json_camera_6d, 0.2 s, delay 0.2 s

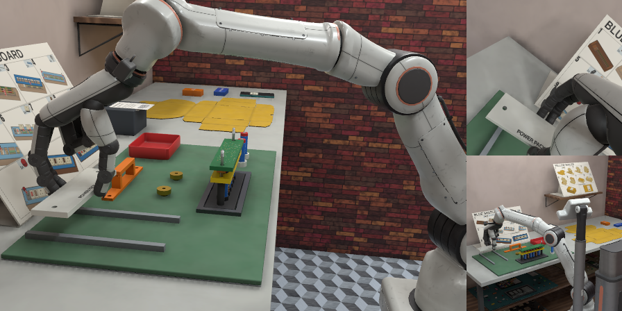R -253 47 770, -3 95 31, -99 -6 10, 51, tips 21 30 176, 33 102 178, 9 102 178, -15 61 80, -31 59 72. Base. Camera 368, 4 -95 -30
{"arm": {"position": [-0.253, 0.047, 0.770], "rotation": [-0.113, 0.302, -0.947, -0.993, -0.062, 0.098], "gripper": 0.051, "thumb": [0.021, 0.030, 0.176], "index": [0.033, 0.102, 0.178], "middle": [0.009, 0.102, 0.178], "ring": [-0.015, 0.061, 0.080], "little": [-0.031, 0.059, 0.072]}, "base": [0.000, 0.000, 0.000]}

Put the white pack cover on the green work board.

{"arm": {"position": [-0.278, 0.091, 0.769], "rotation": [-0.112, 0.295, -0.949, -0.993, -0.074, 0.094], "gripper": 0.037, "thumb": [0.022, 0.042, 0.174], "index": [0.033, 0.097, 0.177], "middle": [0.009, 0.095, 0.177], "ring": [-0.015, 0.061, 0.079], "little": [-0.030, 0.059, 0.072]}, "base": [0.000, 0.000, 0.000]}
